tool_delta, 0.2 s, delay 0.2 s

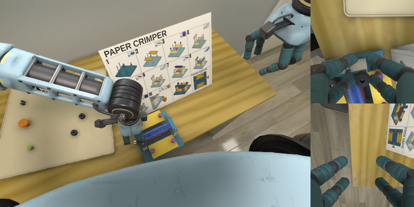R 273 296 275, 0 100 0, -45 0 89, 40, tips 19 -28 131, 19 28 131, -19 28 131, -19 -28 132. L -81 503 148, -8 100 -2, -21 0 98, 10, tips 19 13 130, 19 -13 129, -19 -17 131, -19 18 131. Base. Head -13 63. Camera 601, 0 89 45, 100 0 0

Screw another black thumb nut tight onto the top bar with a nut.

R500500500500500500499i500500500m500500500r500500500 L492516500491501614505t500503501i500497501m500501500r500497500 B500500500
